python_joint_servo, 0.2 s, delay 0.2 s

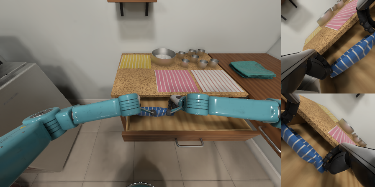R joints 89 49 -94 124 33 -76 83, 527 -174 742, 1 0 -100, 100 0 1, 0, tips 18 43 122, 24 57 125, 4 56 125. L joints 73 18 -76 111 22 -97 79, 526 23 742, 1 0 -100, -100 -1 -1, 0, tips 16 -47 122, 17 -60 125, 4 -52 122. Torso joints 152. Base. Head 0 47. Camera 220 0 1203, 68 0 -73, 0 -100 0
right.servo_j([1.550, 0.856, -1.632, 2.160, 0.581, -1.323, 1.456])
right.gripper.move(0.000)
right.move_thumb(0.018, 0.043, 0.122)
right.move_index(0.024, 0.057, 0.125)
right.move_middle(0.004, 0.056, 0.125)
left.servo_j([1.270, 0.320, -1.331, 1.929, 0.392, -1.693, 1.380])
left.gripper.move(0.000)
left.move_thumb(0.016, -0.047, 0.122)
left.move_index(0.017, -0.060, 0.125)
left.move_middle(0.004, -0.052, 0.122)
torso.move(0.152)
base.move(0.000, 0.000, 0.000)
head.move(0.000, 0.819)

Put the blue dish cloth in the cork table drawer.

right.servo_j([1.481, 0.868, -1.661, 2.203, 0.485, -1.332, 1.509])
right.move_thumb(0.019, 0.069, 0.108)
right.move_index(0.019, 0.036, 0.115)
right.move_middle(0.005, 0.047, 0.120)
left.servo_j([1.212, 0.327, -1.375, 1.964, 0.327, -1.694, 1.422])
left.move_thumb(0.019, -0.071, 0.109)
left.move_index(0.020, -0.037, 0.116)
left.move_middle(0.005, -0.049, 0.121)
head.move(0.000, 0.822)
